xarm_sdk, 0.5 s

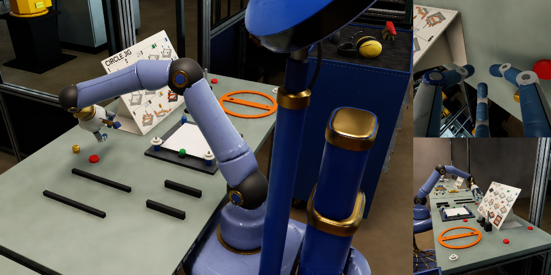R 608 -81 84, 20 -61 -77, 49 74 -46, 27, tips 0 -22 147, 19 10 147, -18 11 147. Base. Camera -189 770 747, 37 -76 -53, -90 -44 0
arm.set_servo_cartesian([607.5, -81.1, 83.7, -148.8, 26.4, 161.8])
arm.set_gripper_position(164)
arm.move_thumb(0.0, -22.1, 146.6)
arm.move_index(18.9, 10.5, 146.6)
arm.move_middle(-18.4, 11.1, 146.9)
base.move(0.0, 0.0, 0.0)

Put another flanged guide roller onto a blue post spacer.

arm.set_servo_cartesian([609.9, -143.4, 117.2, -111.5, 12.3, 180.8])
arm.set_gripper_position(167)
arm.move_thumb(0.0, -21.5, 146.4)
arm.move_index(18.7, 10.5, 146.6)
arm.move_middle(-18.4, 10.9, 146.8)
base.move(0.0, 0.1, 0.0)
